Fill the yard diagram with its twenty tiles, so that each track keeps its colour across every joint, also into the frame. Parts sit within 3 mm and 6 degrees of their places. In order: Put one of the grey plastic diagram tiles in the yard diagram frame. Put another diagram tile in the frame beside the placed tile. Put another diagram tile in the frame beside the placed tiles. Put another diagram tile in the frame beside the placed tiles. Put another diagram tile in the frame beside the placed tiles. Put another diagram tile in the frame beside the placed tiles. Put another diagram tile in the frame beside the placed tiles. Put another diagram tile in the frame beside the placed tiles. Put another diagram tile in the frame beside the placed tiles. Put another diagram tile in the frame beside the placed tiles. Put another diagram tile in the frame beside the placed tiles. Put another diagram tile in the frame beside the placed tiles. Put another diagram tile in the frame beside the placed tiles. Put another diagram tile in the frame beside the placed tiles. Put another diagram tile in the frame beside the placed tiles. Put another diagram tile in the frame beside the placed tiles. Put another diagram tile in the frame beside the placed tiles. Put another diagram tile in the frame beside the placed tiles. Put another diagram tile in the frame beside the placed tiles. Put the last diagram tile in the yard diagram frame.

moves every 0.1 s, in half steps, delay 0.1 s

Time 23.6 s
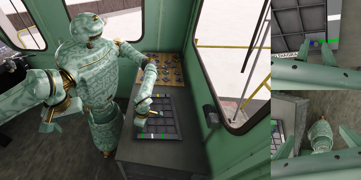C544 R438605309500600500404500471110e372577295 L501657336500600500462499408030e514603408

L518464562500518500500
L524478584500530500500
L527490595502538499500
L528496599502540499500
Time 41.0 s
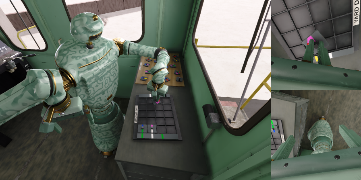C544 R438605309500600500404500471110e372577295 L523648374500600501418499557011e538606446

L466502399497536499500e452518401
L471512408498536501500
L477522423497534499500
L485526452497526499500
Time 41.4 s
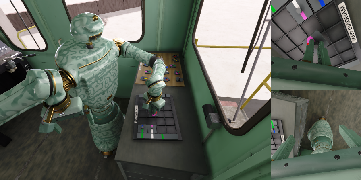C544 R438605309500600500404500471110e372577295 L517650353499600501436499577011e528609424

L494526481497516499500
L501516497500508500500
hold
hold
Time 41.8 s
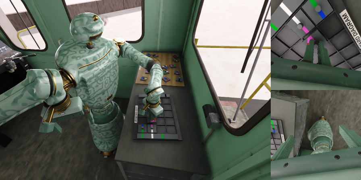C544 R438605309500600500404500471110e372577295 L515654349500600501445499584011e523613419

hold
hold
L501498502
L501498502
L501498502
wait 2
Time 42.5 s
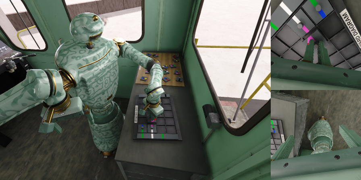C544 R438605309500600500404500471110e372577295 L515654349500600501445499584011e523613419

L500506500497498499500
L500512500
L501516502500498500500
L501516502
L498514501
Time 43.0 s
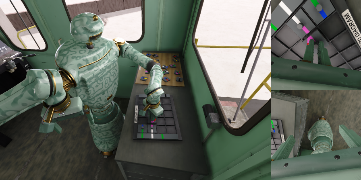C544 R438605309500600500404500471110e372577295 L515656349500600500444500583011e523614419

L498508501
L500506500
hold
hold
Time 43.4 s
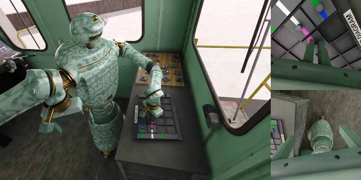C544 R438605309500600500404500471110e372577295 L515659349500600500444500583011e523616419

L501498502
L501498502500500500519
hold
hold
hold
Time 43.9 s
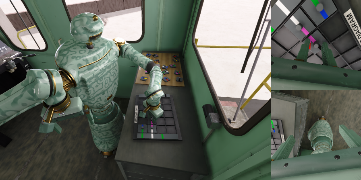C544 R438605309500600500404500471110e372577295 L516659349500600500444499583030e523616419

L498496501
L498486501
L501474506
L512464527
L523460553500498500500
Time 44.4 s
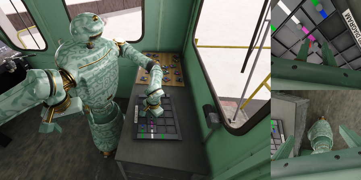C544 R438605309500600500404500471110e372577295 L516656349500600500444500583030e524614419

L535470581500496500500
L543486597500494500500e551498591
L546496604500492500500e544506601
L545498607503492501500e537504604
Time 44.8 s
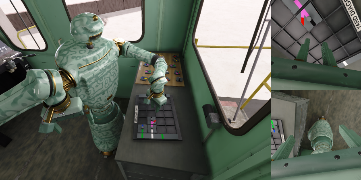C544 R438605309500600501404500471110e372577295 L522650364500600499442501581030e533611434

L545498607503494501500
L547500606503494501500
L547500606500494500500
L546500609500492500500
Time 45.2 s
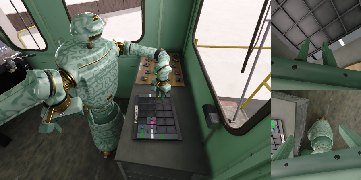C544 R438605309500600501404500471110e372577295 L531650383500600500438500579030e540612456

L546500609503492501500e497504606
L547500606503494501500
L547502606500494500500
L547502606500494500500
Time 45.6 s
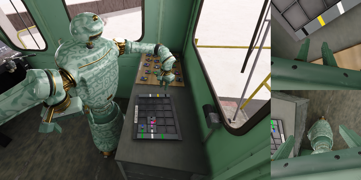C544 R438605309500600501404500471110e372577295 L542650409500600500434500575030e540612479

L547500606502492499500
L544498605502492499500
L544500605502494499500
L546500604500494500500
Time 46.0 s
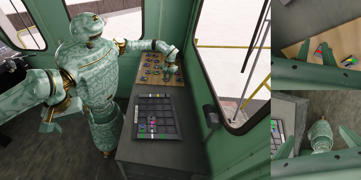C544 R438605309500600501404500471110e372577295 L552650431500600500430500572030e534610499

L546500604500494500500
L546498604502492499500
L546498604502492499500
L546500604500494500500
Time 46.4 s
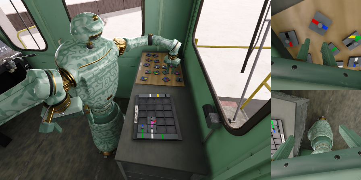C544 R438605309500600501404500471110e372577295 L562650453500600500427500568030e525606515

L544500605499494498500
L543500603501494497500
L542504595502492499500
L536510582500494500500
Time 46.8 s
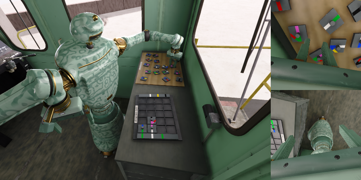C544 R438605309500600500404500471110e372577295 L571650476500600500424500565030e518601524

L524516555500496500500
L511516530501496497500
L503510512
hold
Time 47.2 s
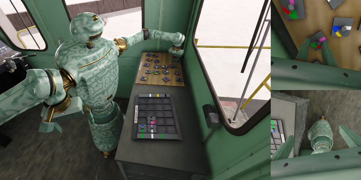C544 R438605309500600500404500471110e372577295 L577653488500600499421500562030e515600526

hold
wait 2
L498500496
hold
hold
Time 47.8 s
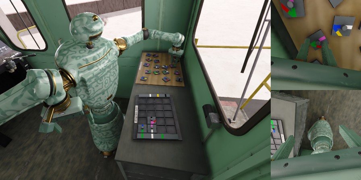C544 R438605309500600500404500471110e372577295 L577654489501600500421501561030e515599526

hold
L499506507
L498512514
L498518514
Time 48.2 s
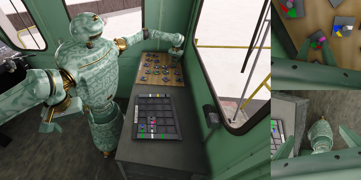C544 R438605309500600500404500471110e372577295 L577655489501600500421501561030e515599526

L498520510
L498520505
L498514501
L500508500
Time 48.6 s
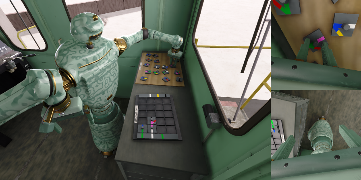C544 R438605309500600500404500471110e372577295 L576658491501600500421501561030e514599527

L500502500
hold
L498498501500500500470
hold
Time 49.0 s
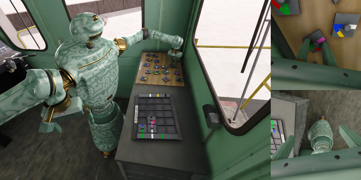C544 R438605309500600500404500471110e372577295 L576659491501600500421501561030e514599527

hold
hold
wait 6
L500486500
L498472496
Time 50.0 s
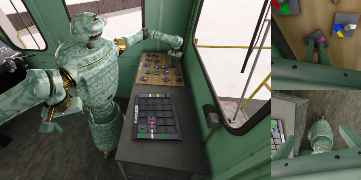C544 R438605309500600500404500471110e372577295 L576659491500600500421500561011e514599527

L490456478500496500500
L482448453501492502500
L473458424501484502500
L468476403499476503500
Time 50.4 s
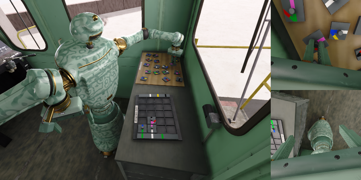C544 R438605309500600500404500471110e372577295 L574650484501600500418500558011e515599526

L464490393498472501500
L463496392498470501500
L461500392499470503500
L463500392501470502500
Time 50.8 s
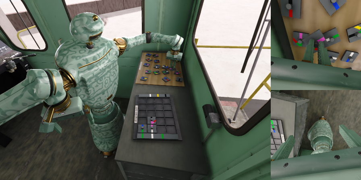C544 R438605309500600500404500471110e372577295 L567648461500600500408500540011e522604519

L463498392500470500500
L463498392498470501500
L462498394498470501500
L461500392498470501500
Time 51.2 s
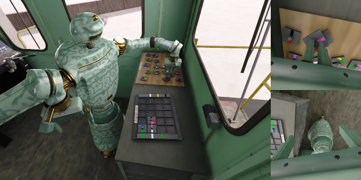C544 R438605309500600500404500471110e372577295 L559648438500600500402500519011e531609505

L463500392498470501500
L463498392500472500500
L464498393500472500500
L462498394498470501500
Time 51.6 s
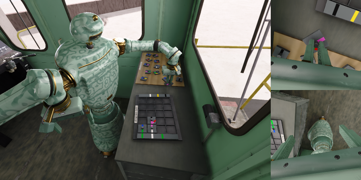C544 R438605309500600500404500471110e372577295 L552648418500600500400500500011e539609487

L462498394498470501500
L464498393498470501500e506494399
L463498392498470501500e498496396
L463498392498472501500e490494397
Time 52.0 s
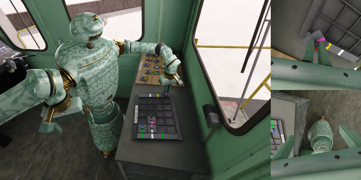C544 R438605309500600500404500471110e372577295 L543648392500600501403500476011e541606465

L464498393497472499500e484490398
L462500394497470499500e475490398
L463500392498470501500e466490397
L464502393498472501500e458492398
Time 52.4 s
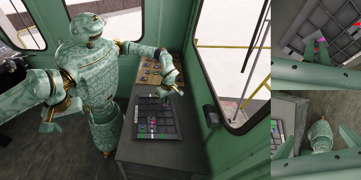C544 R438605309500600500404500471110e372577295 L536648369500600501410500456011e538604443

L466512403498472501500
L473520418497472499500
L485524450497478499500
L493526479498486501500
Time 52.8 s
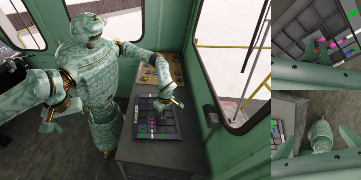C544 R438605309500600500404500471110e372577295 L529651350500600500421500439011e528603423

L501518497
L501506502
hold
hold
L500506500500498500500
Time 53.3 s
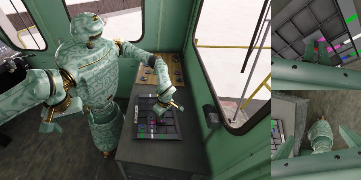C544 R438605309500600500404500471110e372577295 L529654348500600500424500435011e526605421

L498512501500496500500
L498516501500496500500
L499516503
L501512502
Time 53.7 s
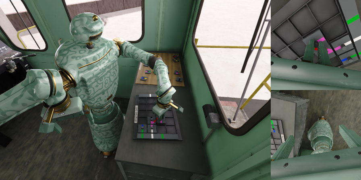C544 R438605309500600500404500471110e372577295 L529656348500600500425500434011e526606420

L500508500
L501508502
hold
hold
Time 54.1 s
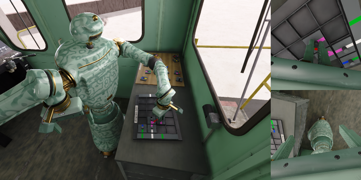C544 R438605309500600500404500471110e372577295 L529659348500600500425500434011e526608421

L499500503500500500519
hold
L498498501
hold
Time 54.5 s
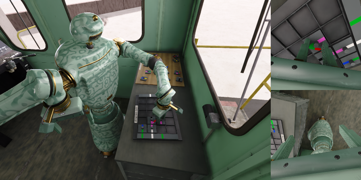C544 R438605309500600500404500471110e372577295 L529659349500600500425500433030e526608421

L500496500
L500486500
L500476504
L501464526500496500500
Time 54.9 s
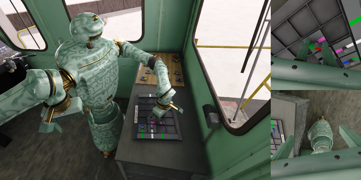C544 R438605309500600500404500471110e372577295 L529659349500600500425500433030e526607421

L504460553500488500500
L507470580500476500500
L510482598500464500500
L510494607503460501500
